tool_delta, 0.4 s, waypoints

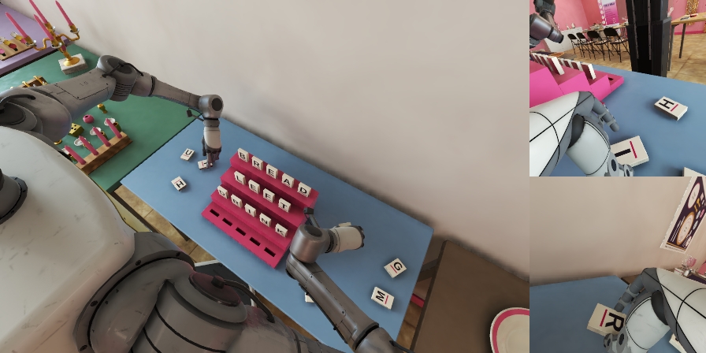R 262 767 276, 27 91 32, 96 -27 -4, 21, tips 14 24 134, 17 75 135, 7 47 70, -11 46 62. L -267 813 628, -35 93 -14, -38 0 92, 36, tips 13 -15 134, 16 -86 135, 7 -47 80, -11 -44 71. Base. Camera 852, -1 83 55, 100 2 0

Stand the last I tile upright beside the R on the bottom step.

R507452436475516453485t501517496i502483496m500501498r500501498 L500500500500500500499t500500500i500501500m500500500r500500500 B500500500
